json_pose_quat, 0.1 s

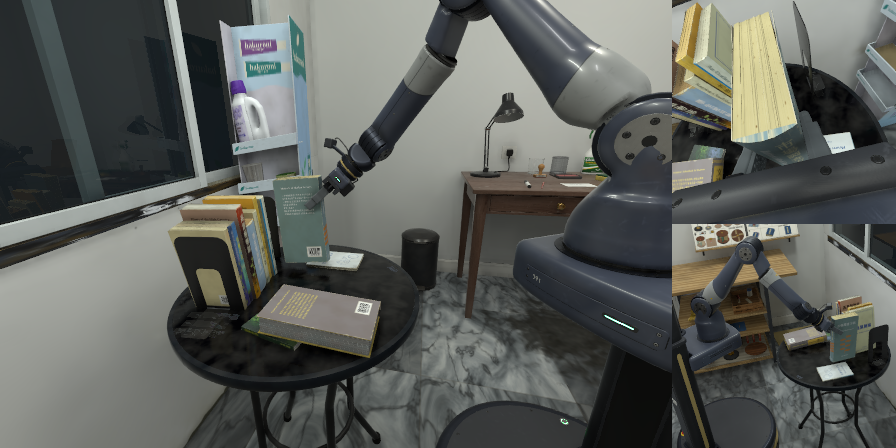R 452 -474 196, 69 -31 -65, -41 -91 0, 37. Base. Camera 589 306 390, -24 -92 -31, -96 26 -4
{"arm": {"position": [0.452, -0.474, 0.196], "rotation": [0.087, 0.889, -0.192, 0.406], "gripper": 0.037}, "base": [0.000, 0.000, 0.000]}

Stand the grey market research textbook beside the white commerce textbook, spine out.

{"arm": {"position": [0.461, -0.478, 0.199], "rotation": [0.087, 0.886, -0.187, 0.415], "gripper": 0.023}}
